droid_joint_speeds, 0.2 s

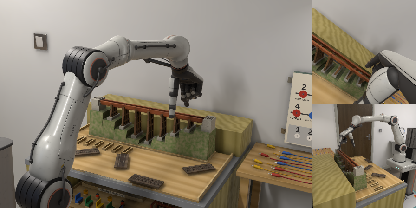R joints 11 19 76 -4 57 -33, 751 -76 1078, 0 0 -100, 100 5 0, 98, tips 21 -15 175, 22 147 177, 9 62 106, -14 57 94, -31 55 85. Torso joints 428. Base. Camera -714 -717 1597, 85 43 -30, 46 -89 3

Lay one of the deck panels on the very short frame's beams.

[-0.03, -0.04, -0.03, -0.02, 0.10, -0.06, 0.38, 0.000, 0.048, 0.002, -0.001, -0.047, 0.004, 0.000, 0.000, 0.000, 0.000, 0.000, 0.000, 0.000, 0.000, 0.000, 0.000, 0.000, 0.000, 0.00]
